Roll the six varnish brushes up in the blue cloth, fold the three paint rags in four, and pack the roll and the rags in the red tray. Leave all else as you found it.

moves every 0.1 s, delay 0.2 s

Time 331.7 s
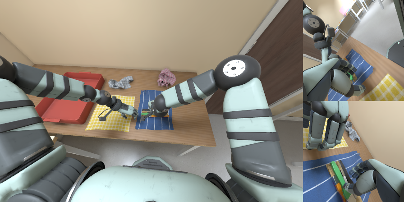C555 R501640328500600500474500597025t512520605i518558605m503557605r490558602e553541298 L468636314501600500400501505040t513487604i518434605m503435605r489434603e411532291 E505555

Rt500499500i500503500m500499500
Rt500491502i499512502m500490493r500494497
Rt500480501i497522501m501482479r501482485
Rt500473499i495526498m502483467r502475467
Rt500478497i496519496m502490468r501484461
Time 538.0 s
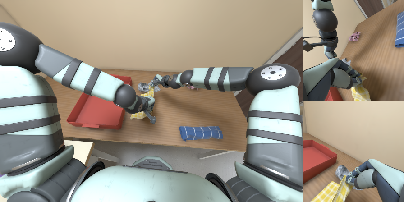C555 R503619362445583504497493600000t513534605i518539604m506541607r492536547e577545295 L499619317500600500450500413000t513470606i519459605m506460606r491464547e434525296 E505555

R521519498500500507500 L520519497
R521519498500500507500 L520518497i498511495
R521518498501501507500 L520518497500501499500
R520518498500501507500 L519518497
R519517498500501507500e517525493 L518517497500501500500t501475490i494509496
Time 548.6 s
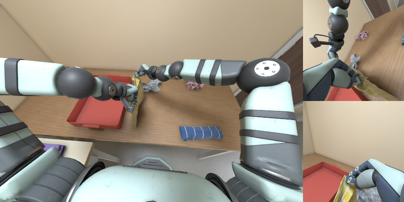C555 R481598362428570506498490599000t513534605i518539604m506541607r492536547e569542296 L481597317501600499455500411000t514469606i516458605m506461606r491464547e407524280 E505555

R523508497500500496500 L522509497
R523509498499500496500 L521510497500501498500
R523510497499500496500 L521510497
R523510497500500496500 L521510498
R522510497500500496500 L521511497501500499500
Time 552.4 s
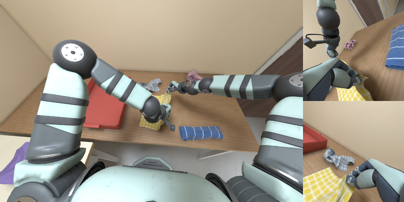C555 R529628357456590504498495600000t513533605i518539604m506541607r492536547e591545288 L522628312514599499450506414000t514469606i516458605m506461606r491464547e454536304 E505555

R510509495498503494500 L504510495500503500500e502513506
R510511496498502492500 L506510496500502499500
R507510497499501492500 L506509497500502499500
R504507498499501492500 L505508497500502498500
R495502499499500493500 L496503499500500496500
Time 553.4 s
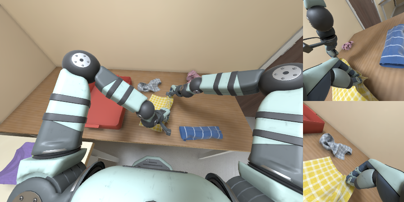C555 R531635355477597502504499600000t513533605i518539604m506541606r492536547e580542292 L521635310521598498448509415000t514469606i516458605m506461606r491464547e449544308 E505555

R480503503500500496500 L481504503498495493500
R481504503500500496500 L482505503498496493500
R482505503499500496500 L482506503498496492500
R482506502500500495500 L482506503498496492500
R483506502500500495500 L482507503498497493500
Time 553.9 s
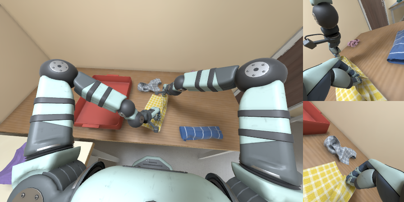C555 R520636357486599501504499600000t514533605i518539604m506540606r492536547e566543297 L510636313534594497457512410000t514469606i516458605m506461605r491464547e428552308 E505555

R484507502500500496500 L484508502498497494500
R485508502500500496500 L485508502498497495500e471524486
R486509502500500496500 L486509502498497495500
R486510502500500496500 L486510503499497495500
R487510502500500496500 L487511502499497495500
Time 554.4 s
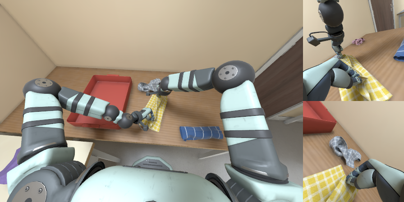C555 R512640359494600501504500600000t514533605i518539604m506540606r492536547e553546299 L501640315546589496465513407000t514469606i516458605m505461605r491464547e408565302 E505555

R489510502500500496500 L489510502498497495500
R491509502500500496500 L490510501498498496500
R492509501500500496500 L492510501498498496500
R492510501500500496500 L493510501499498496500
R492510501500500496500e487518501 L492510501499498497500
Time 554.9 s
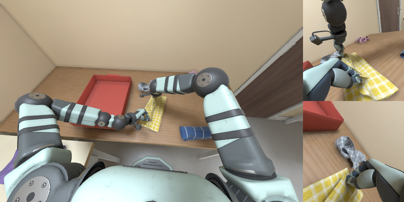C555 R505645361502600500504500600000t514533605i518539604m506540606r492536547e542552300 L494645317554584495472513405000t514469606i516458605m505461605r491464547e399574294 E505555

R494509500500500496500e489517501 L493510500498498498500
R497505499e494510500 L497506500
hold
hold
R502499499
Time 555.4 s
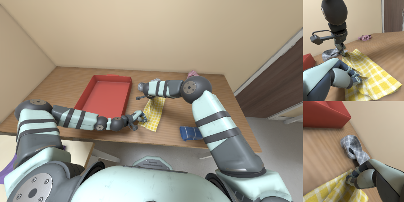C555 R501651362509600499504500600000t514533605i518539604m506540606r492536547e536560301 L491651317558581495476512404000t514469606i516458605m505461605r491464547e396578292 E505555

hold
hold
R502499499
L502499499
R502499499
hold
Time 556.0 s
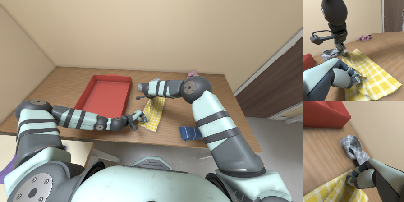C555 R501651362509600500504500600000t514533605i518539604m506540606r492536547e536560301 L491651317558581495476512404000t514469606i516458605m505461605r491464547e396578292 E505555

L501500499
hold
hold
R501500499t501519492i499493497m498491494r500500501 Lt501479491i500510496m499507495r501500501
R501500500t500505497i502506501m499503498r500499504 L500499497t500492496i502500499m500495499r501501504
R501499501t499489499i502516502m500516499r500497506 Lt499508499i503485501m501482501r501503506
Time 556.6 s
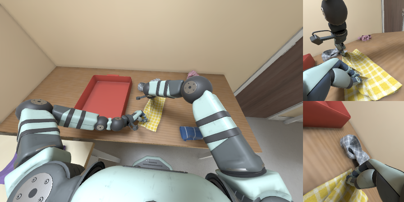C555 R502651362509600500504500600000t514533605i518539604m506540606r492536547e536560301 L491651318558581495476512404000t514469606i516458605m505461605r491464547e397578292 E505555

R501499501t499483500i502520501m500518500r500498506 L500500497t499514499i503481501m502478501r500501505
R501500501t498481500i500518499m500519500r500500505 L499500496t499516500i502481499m501481500r500501505
R500500501t499490500i500510499m500510500 L499499496t499509500i501489499m500491500
R500499501t500497500m500504500 L499499496i500496499m500497500
R500499502 L498500497
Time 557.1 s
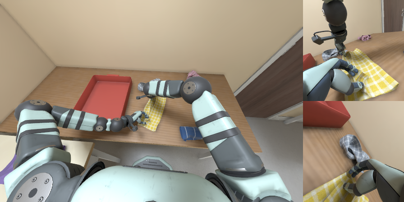C555 R502651363509600500504500600030t513518604i520560605m506560605r492534554e536560301 L490651316558581495476512404030t513482604i520440606m505439605r492466554e396579291 E505555

R500499502 L497500496i500501500
R500499502 L497499496
R500499503e501508501 L497499496
R499499503e501509501 L497499496501500501500
R498496504e497506500 L495496495502501504500
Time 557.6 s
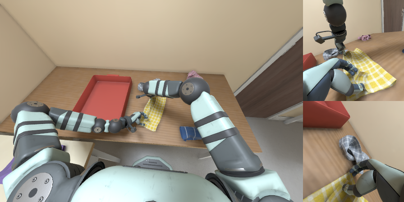C555 R501651365509600500504500600033t513517605i520562605m506562605r492534555e535561301 L489651315558581495476512404032t512483604i520438605m505438605r492466555e394579290 E505555

R497493504 L494493495502502507500
R496490504 L493490495502502507500
R497487503 L494488496502502508500
R499486501500497503500 L497487497502503510500
R503486500500495506500 L500486498502504512500
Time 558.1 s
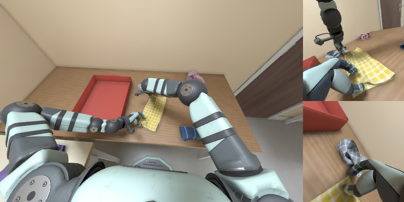C555 R499648368509600500504500600033t513517605i520562605m506562605r492534555e534563301 L485648313550586496472512405032t512483604i520439605m505438605r492466555e392575287 E505555

R507484499501494508500 L502484499502504513500
R508483498501494509500 L502483500503504513500
R508482496500494508500 L502482500503504513500
R506483496500495507500 L501483500502504511500
R504489497500497504500 L500490500501502507500
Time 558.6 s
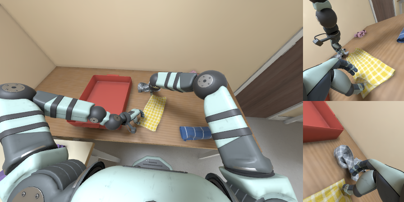C555 R501640368496600501495499600033t513517605i520562605m506562605r492534555e544555301 L484640313529596498463509408032t512483604i520439605m505438605r492466555e398560293 E505555

hold
hold
hold
R502503495501505499500 L501499499
R503506491501510498500
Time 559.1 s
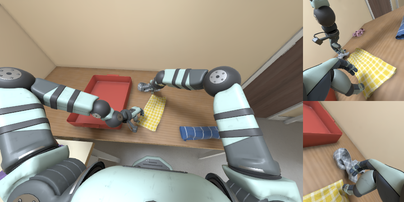C555 R502636367492600500491499600033t513517605i520562605m506562605r492534555e551551301 L483636313521598499460507409032t512483604i520439605m505438605r492466555e406549296 E505555

R502509488500512498500
R501511488500514498500
R501513490500516497500
R501514491499516497500
R500514491500514497500
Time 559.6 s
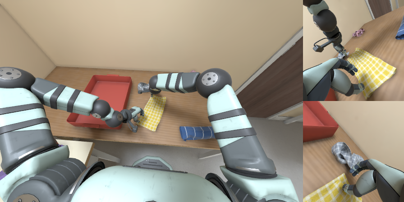C555 R502641363495600502512498599033t513517605i520562605m506562605r492534555e546553301 L483636313521598499459507409032t512483604i520439605m505438605r492466555e406548296 E505555

R501514492500512497500
R501514494500507498500
R501514495
R501513496
R501511497
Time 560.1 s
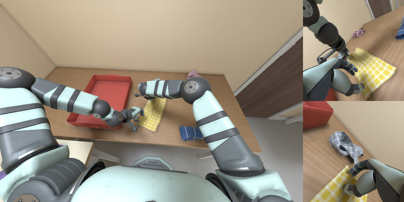C555 R503649359501600502532498595033t513517605i520562605m506562605r492534555e536561301 L484636313521598499460507409032t512483604i520439605m505438605r492466555e407548296 E505555

R501507498
hold
hold
hold
hold
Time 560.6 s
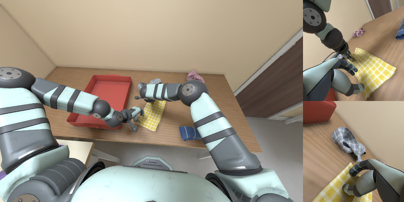C555 R503653359501600502532498595033t513517605i520562605m506562605r492534555e535564301 L484636313521598499460507409032t512483604i520439605m505438605r492466555e407548296 E505555

R501500498
R500501498
R500501498
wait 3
R501500499
R501501499
R501501499
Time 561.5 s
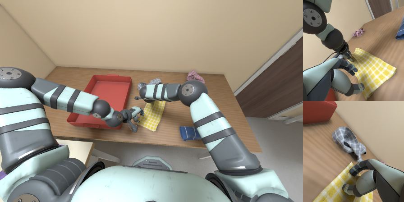C555 R502654358501600502531498595033t513517605i520562605m506562605r492534555e535564301 L484636313521598499460507409032t512483604i520439605m505438605r492466555e407548296 E505555

R501502499
R501502499
R501502498
hold
hold
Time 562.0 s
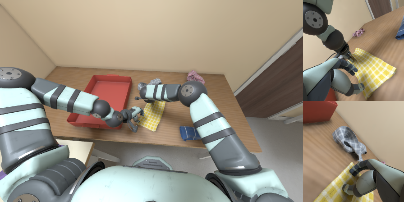C555 R502655359501600502531498595033t513517604i520562605m506562605r492534555e535565301 L484636314521598499460508409032t512483604i520439605m505438605r492466555e407548297 E505555

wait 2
Rt500503500i500498500m500497500
R501502498500500500500t500505500i500496500m500495500
R501502497i500496500m500495500
R501501497t500505500i500496500m500495500
R501502497i500496500m500495500
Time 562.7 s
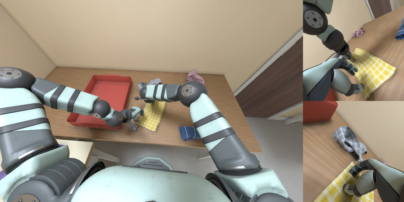C555 R502655358500600502531498595028t512519604i520559605m506559605r492534555e535565301 L484636314521598499460508409032t512483604i520439605m505438605r492466555e407549297 E505555

R501502497t500504500i500496500m500494500
R501501496t500504500i500496500m500494500
R500501497t500504500i500495500m500494500
R500502497t500504500i500495500m500494500
R501502496t500505500i500495500m500494499
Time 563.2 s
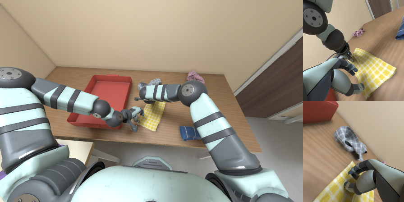C555 R502655357500600502531498595016t513524604i520554605m506551606r492534555e535565301 L484636314521598499460507409032t512483604i520439605m505438605r492466555e407548297 E505555

R501502496t500505500i500495500m500494499
R501502497t500505500i500495500m500493499
R500502496t500506500i500494500
Rt500502500i499494500m499498499
R500502495i499493498
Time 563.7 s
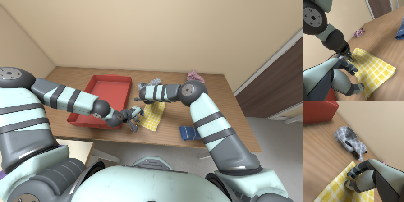C555 R502654356500600502532498595008t513527605i521547606m506546607r492534555e535564301 L484636314521598499460507409032t512483604i520439605m505438605r492466555e407548297 E505555

Rt500504499i499493498m499496498
Rt501512497i499495498m499492497
Rt501519493i498494497m499489495r500500497
Rt502525491i497492496m499488494
R501502499
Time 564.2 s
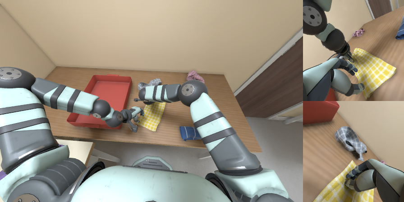C555 R501654356500600502531498595003t513528605i520541605m505544606r492534555e535564301 L484636314521598499460507409032t512483604i520439605m505438605r492466555e407548297 E505555

Rt502523491r500500498
Ri497491496r500500498
Rr500500498
R501499499r500500498
R501496499501499500500r500500498
R501494499503499499500i497490496m497489494r500500498
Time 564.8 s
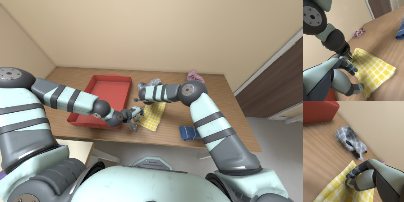C555 R501654356500600502531498595001t513530605i520542605m507544606r492534551e535564301 L484636314521598499460508409032t512483604i520439605m505438605r492466555e407548297 E505555

R502490499504499499500r500501498
R502487499504498499500
R502487498505498499500
R502487498507497498500r499501499
R503488498508496498500
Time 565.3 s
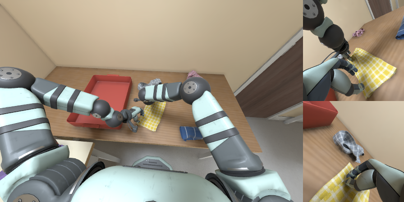C555 R502650356502600508529492595001t513530605i519543606m507543605r492535548e536561301 L484636313521598499460507409032t512483604i520439605m505438605r492466555e407548296 E505555

R504489498508497498500
R504490498507497498500
R503492498506497498500
R502495498
hold
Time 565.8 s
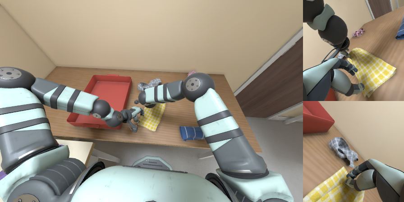C555 R503644355505598521522478595001t513530605i519543606m507543605r491536547e536556300 L484636313521598499460507409032t512483604i520439605m505438605r492466555e407548296 E505555

hold
hold
R501500500506499500500e501508502
R500500501511497499500e502515504
R500500501512497498500e500516503
R501500501512497497500e498518503
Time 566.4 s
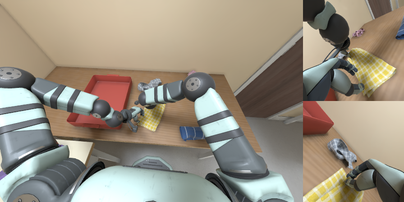C555 R503643356505596526521473594001t513530605i519543606m507543605r491536547e536556300 L484636314521598499460507409032t512483604i520439605m505438605r492466555e407548296 E505555

R501501501513497497500
R501500502512497498500m497489494
R500500500507498499500 Lr500500501
hold
hold
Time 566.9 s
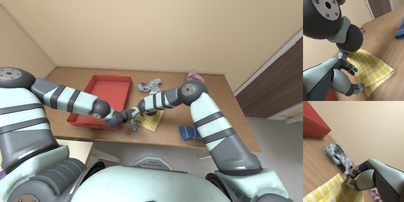C555 R503643358507588547514452587001t513530605i519543606m506543606r491536547e535564301 L483636313521598498460507409032t512483604i520439605m505438605r492466555e407549296 E505555

hold
R500500498 Lr499499501
R500499499t502516493i499494497m501493495r501500501
R500499500t501501498i501507500m501506499r501499504e501503501
R501498500502500500500t500488499i501517500m502517499r501497506e504506502
R502497501t500485500i500515500m502518500r500498506e505505502
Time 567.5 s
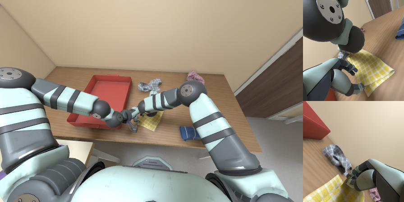C555 R503643358507587549513451586001t512530605i519543606m503544606r491536547e534564301 L483636313521598499460507409032t512483604i520439605m505438605r491466555e407549296 E505555

R502496501501499499500t500486501i500515499m501514500r500499505e506502502
R503494502498497499500i500507499m500506500
R504492503495496500500t500498500i500504500m500501500
R507489503493495501500 Lr501500500
R508486502492493501500
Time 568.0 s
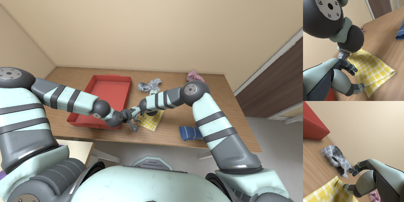C555 R504642360507587549511451586034t513516604i520562605m505563605r492533555e538564302 L484636314521598499460508409032t512483604i520439605m505438605r491466556e407548296 E505555

R509485502492493501500i500499500
R508486501492494501500
R505491500e511484496
Re502494498
R500499499
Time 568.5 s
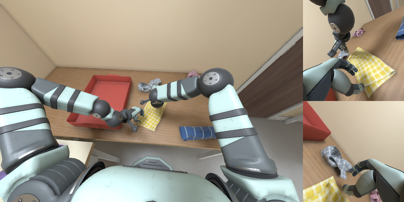C555 R507636361502593536503464593034t513516604i520563605m505562605r492534555e548552301 L483636314521598499460508409032t512483604i520439605m505438605r492466556e406549296 E505555

hold
R502499499500499500500 L501499499500501500500t500501500i500499500m500499500
R505499499499496500500 L503499499501505501500
R509499499497493500500 L505499499502509503500
R512499499496491499500 L506499499502512504500
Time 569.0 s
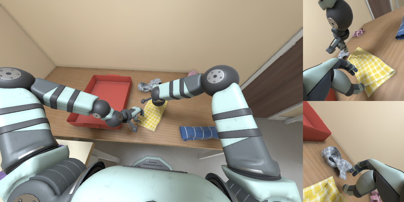C555 R507635361501594535501465594034t513516604i520562605m505562605r492534555e549550301 L484636313521598498459507409032t512483604i520439605m505438605r492466556e406549296 E505555

R513499500497490499500 L506499499502513503500
R512498499497489500500 L506499499502514503500
R512498499496489499500 L506500498502514504500
R513499499496488499500 L507499498502515504500
R513499499496488499500 L507499499502516504500
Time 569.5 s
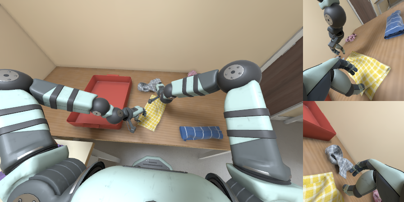C555 R513635361497596529485471594034t513516604i520562605m505562605r492534555e559545299 L486636313515599498440507421034t512484604i520438605m505437605r492466556e405549295 E505555

R513498499496487499500 L508499499502516504500
R513499499495487499500 L508499499502516505500
R512499499495487499500 L508499498502517505500
R511499500496486499500 L509499498502517504500
R511499500496486499500 L509500498502517504500
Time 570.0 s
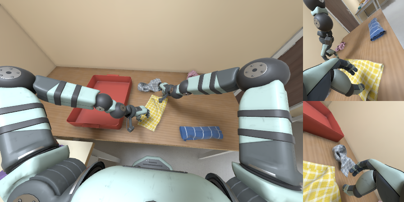C555 R519635361494598520463479590034t513516604i520562605m505562605r492534555e570542296 L489636313506600498418504443034t512484604i520438605m505437605r492466556e408547297 E505555

R510499499496486498500 L508500498502518503500
R510500498497486498500 L508500498501518502500e506503505
R509502498497486498500 L508502498500518501500
R508504498498486497500 L508504498500518500500
R508506498498487497500 L508505498500517500500
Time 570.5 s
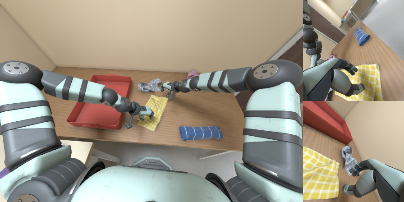C555 R525635361492599510439487578034t513516604i520562605m505562605r492534555e575542295 L493636313500600500404500473034t512484604i520438605m505437605r492466556e412546300 E505555

R507507497498487498500 L508505497500516500500
R507507497498487498500 L507506497500516500500
R506507498498488498500 L507507497500516500500
R505508497498488498500 L508507498500515500500
R505509497499489498500 L507507498500514500500
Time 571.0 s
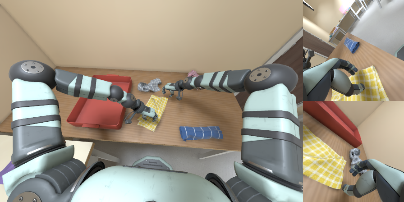C555 R529638360495600504421494560034t513516604i520562605m505562605r492534555e576546296 L498639312500600500400500506034t512484604i520438605m505437605r492466556e418548303 E505555

R504508497499489498500 L507507497500514500500
R503507497499490498500 L507507497500513500500
R503506497499491498500 L506506497500511500500
R502504498 L503503498500506500500
hold
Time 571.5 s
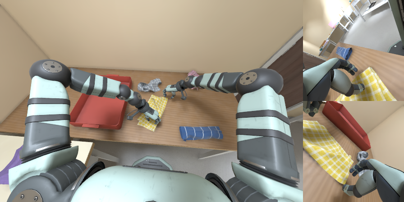C555 R531643358498600501409498542034t513516604i520562605m505562605r492534555e575551298 L502643311500600500406500533034t512484604i520438605m505437605r492466556e427550307 E505555

R499499498500500500500
hold
hold
hold
hold
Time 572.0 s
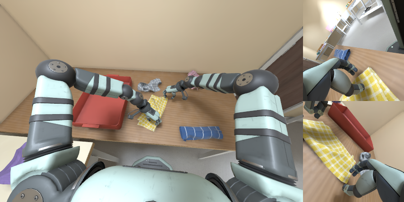C555 R532644358499600500408499538034t513516604i520562605m505562605r492534555e574552298 L502644311500600500408500538034t512484604i520438605m505437605r492466556e429550308 E505555

R499500499 L499500499
hold
R499499499
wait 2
R495502499t500503500i500497500m500497500 L502502499500501500500t500496500i500504500m500504500
R490505498t500501500i500499500m500499500 L505505499500502500500i500502500m500502500r500500499
R488507498500500499500t500508499i500497499m500497499r500500499 L505507499500502500500t501490498i500505499m500505498r500500498
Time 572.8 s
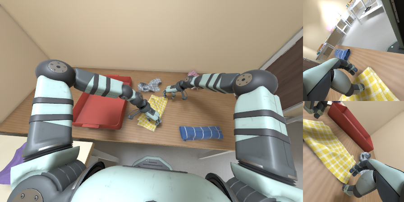C555 R532644358499600500408499538034t513516604i520562605m505562605r492534555e574552298 L502644311500600500407500538034t512484604i520438605m505437605r492466556e428550308 E505555

R489508499t500502500i500498500m500498500r499500500 L504509499500502500500t500498500i500502500m500502500r500501500
R491510499t500502500i500499500m500499500 L503511498500502500500t500496499i500503499m500503499r500501500
R493512499t501508498i499496499m500496499r500501499 L502512499t501491498i499505499m500505499r500500498
R496512499t500500501i500499500m500499500r501500500 L500512499t500502500i500499500m500500501r499500500
R498510499t500504500i500498500m500498500 L500511499t500504501i500498501m500498501r500500501
